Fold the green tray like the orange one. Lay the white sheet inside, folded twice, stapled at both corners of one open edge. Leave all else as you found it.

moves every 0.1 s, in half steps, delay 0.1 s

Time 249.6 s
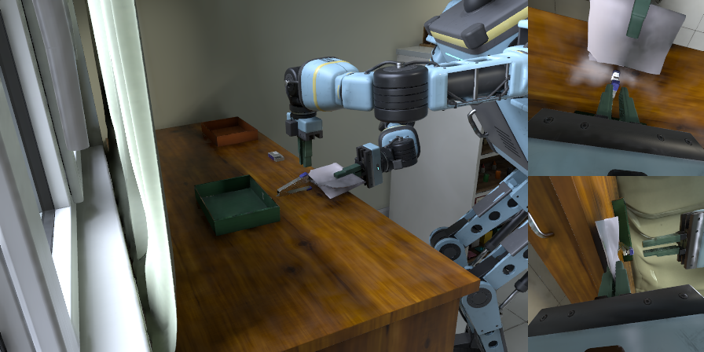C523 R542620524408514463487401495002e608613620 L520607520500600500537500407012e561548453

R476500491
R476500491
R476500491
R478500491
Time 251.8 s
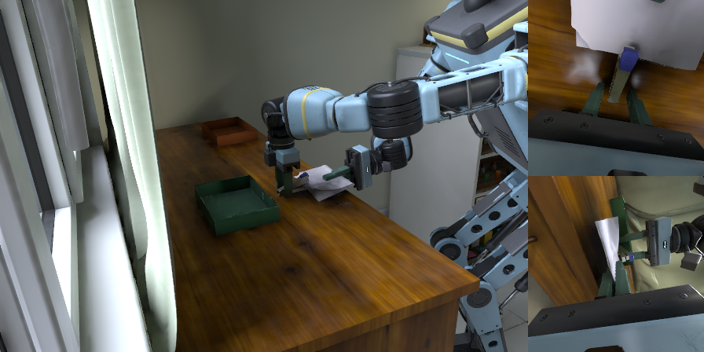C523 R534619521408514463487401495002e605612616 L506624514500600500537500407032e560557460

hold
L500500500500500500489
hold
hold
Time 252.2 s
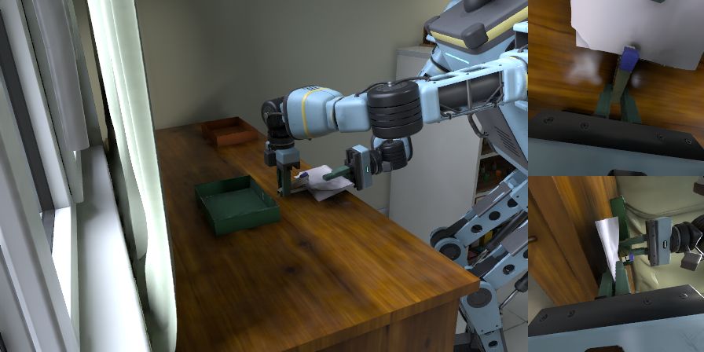C523 R534619521408514463487401495002e605612616 L506624514500600500537500407017e560557460

hold
L500500500500500500493
hold
R501500498
R506500485499500502500e497500486
R511502472498500506500e499504474
R513502466498502506500
R513502466498500506500
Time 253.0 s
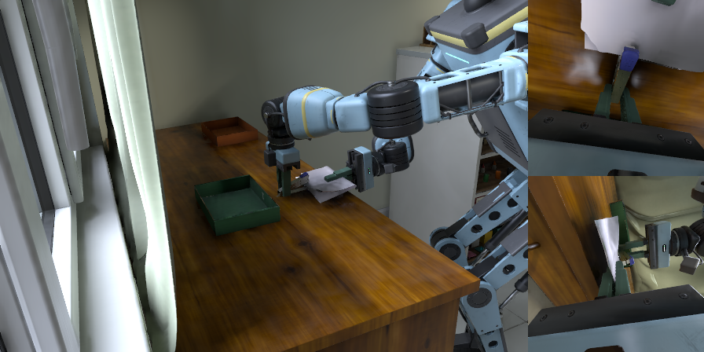C523 R535619518408512463489401496002e604613614 L506624514500600500537500407016e560557460

R513502466498500506500
R512502468498500506500
R508502479
hold
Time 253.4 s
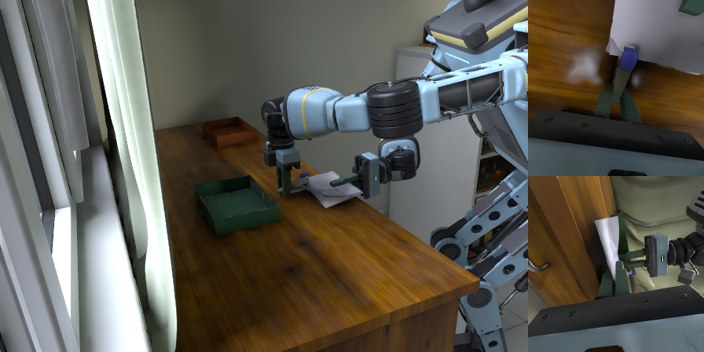C523 R538620511407508463493400497002e606615607 L506624514500600500537500407016e560557460

hold
hold
L500500500500500500524
hold
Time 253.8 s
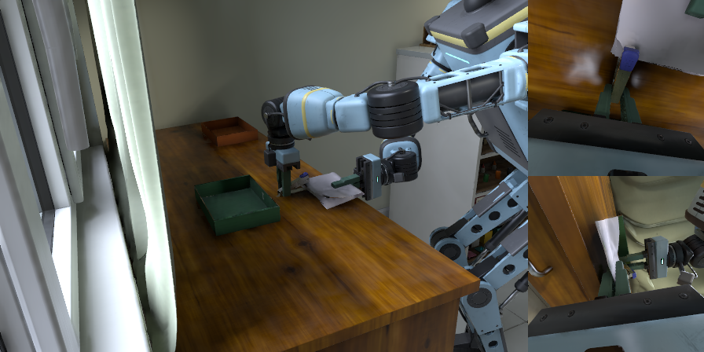C523 R538620510407507463493400497002e606615606 L506624514500600500537500407016e560557460

hold
hold
hold
hold
L507484503500500500516e498484495
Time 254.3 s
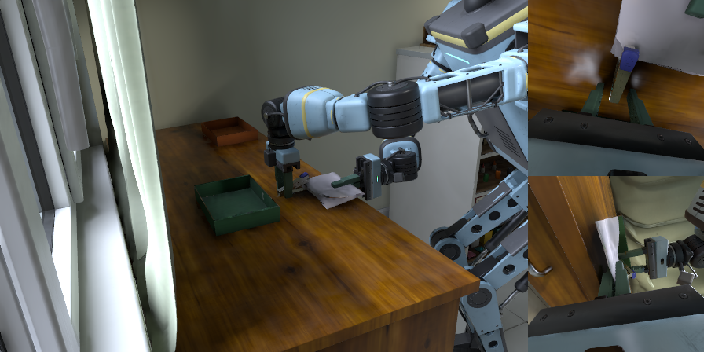C523 R538620510407507463493400497002e606615606 L506624514500600500537500407040e560557460

L522458509
L541452516500500500528
L556470521
L562500523500500500520
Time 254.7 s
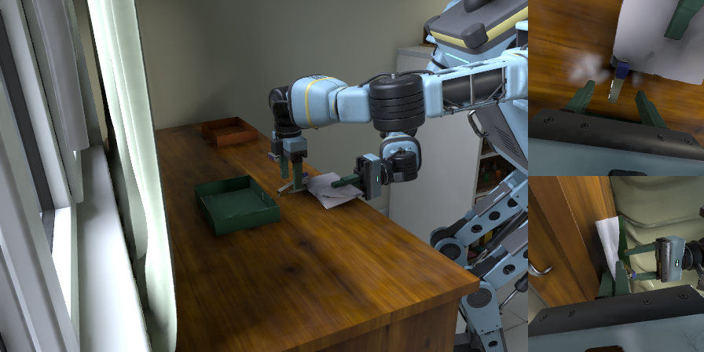C523 R538620510407507463493400497002e606615606 L512616516500600500537500407074e560553457

L556528521
L541544516
L519542507
L506530502
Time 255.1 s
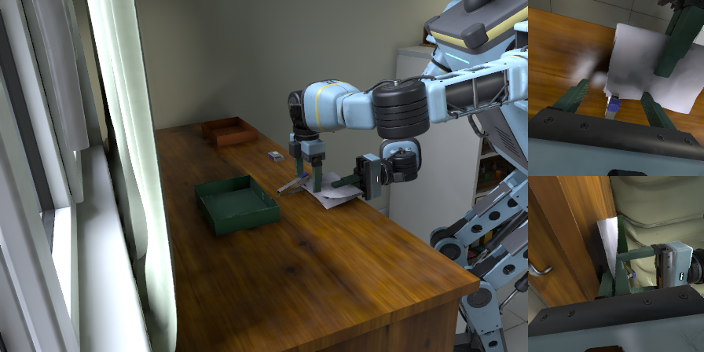C523 R538620510407507463493400497002e606615606 L522622520500600500537500407091e561556454

L500514500
R501490498499500502524
R501480498
R522482509
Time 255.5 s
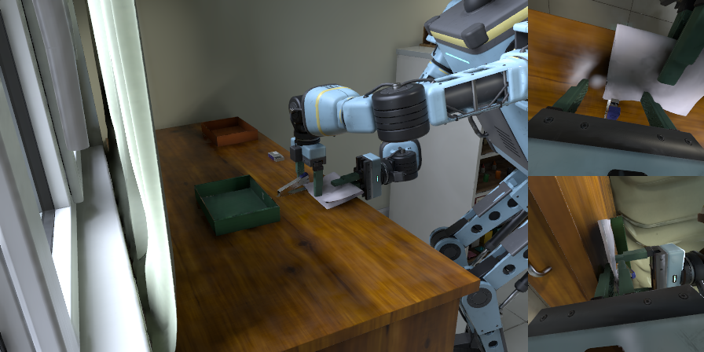C523 R538619510407507463493400497017e606615606 L522624520500600499537499407091e561557454

R561494525e524510533
R589500536
R597500539
R570496529516502504508 L498492499
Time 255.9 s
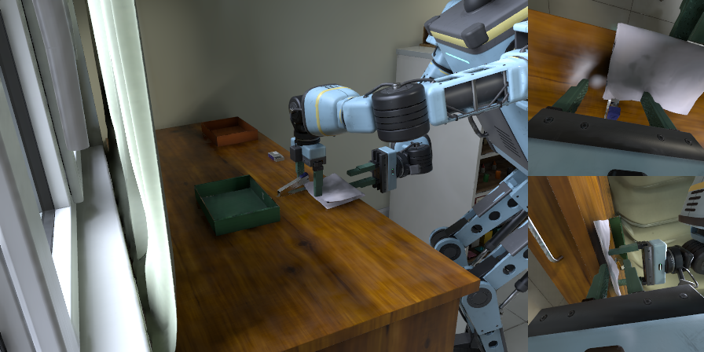C523 R552617515407507463493400497026e611617612 L522624520500600499537499407091e561557455

R520490514543504510500e490494503 L496464499e498476495
R482482502563504513510e459482484 L494438498e497462492
R472480500570504514500e452480475 L496428499e497462492
R474480501570506514508e453478471 L498442499500500500474e498472495
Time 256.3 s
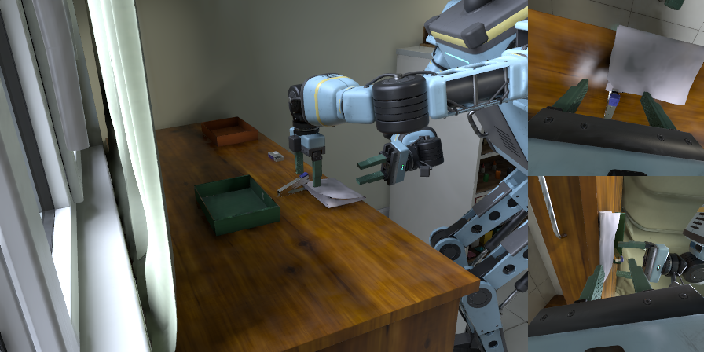C523 R555614518406512468500406465042e611616613 L522615520500600500537500407091e561553454

R474478501570506514500e454476470 L496466499
R468488494571496510500e450468481 L496484499501502498460
R462508488572480502500e442458500 L496490499501500498463
R457520484570470495500e438446511 L496488500500500500460
